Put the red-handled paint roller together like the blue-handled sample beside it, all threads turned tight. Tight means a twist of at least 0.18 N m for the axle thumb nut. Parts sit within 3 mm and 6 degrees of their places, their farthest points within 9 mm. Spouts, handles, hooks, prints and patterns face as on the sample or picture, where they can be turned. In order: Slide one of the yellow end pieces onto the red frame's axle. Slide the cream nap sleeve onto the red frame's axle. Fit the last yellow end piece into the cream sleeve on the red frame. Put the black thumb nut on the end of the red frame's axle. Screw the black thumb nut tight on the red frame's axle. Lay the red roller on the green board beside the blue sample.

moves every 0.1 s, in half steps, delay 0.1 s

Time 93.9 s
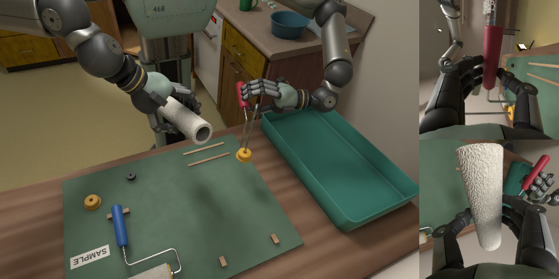C548 R482604364562575523562436544049t500462644i523528646m500528646r477528647e369549381 L524619398400503504503600500021t500522644i523483646m500483646r477483646e602585473

R485472472558540489500 L439520480498506499500
R485472472561540488500e478526511 L437522479500506500500e475514449
R489470474562538491500 L439524480501506498500e473514450
R491472475565534494500 L443528481499504497500e472518452
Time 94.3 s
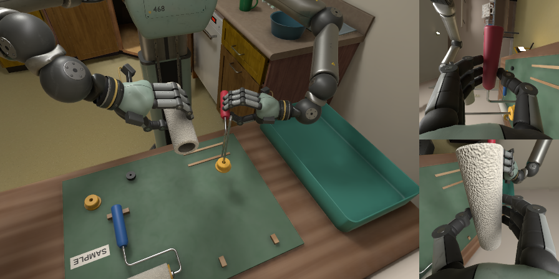C548 R480597358576557532562422492049t500462644i523528646m500528646r477528647e364555384 L511624394400504509504600500021t500522644i523483646m500483646r477483646e597589463

R496474477568526497500 L445536482499504497500
R502476479572520499500 L450540484
R508478480573516502500 L460538488
R509480482572512503500 L471534492500500500500
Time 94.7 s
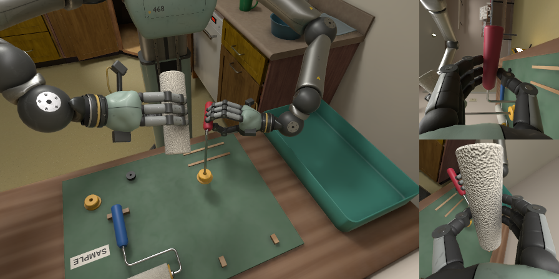C548 R480592352583535544556439443049t500462644i523528646m500528646r477528647e366562382 L500633390401505511505600499021t500522644i523483646m500483646r477483646e590594455

R509478484572512503500 L481526494
R509478484572512503500 L487516499
R508480486568510502500 L491510501
R507482488560508501500 L493508501
